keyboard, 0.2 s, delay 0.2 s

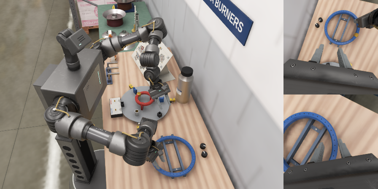R 91 1163 601, 40 87 -27, -59 2 -81, 42. L 122 943 846, 36 87 -33, -91 26 -31, 42. Base. Camera 2138, -1 71 70, 100 1 0

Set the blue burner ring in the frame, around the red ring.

R> f1 L> d26 f40 s12 k2 q4 j2
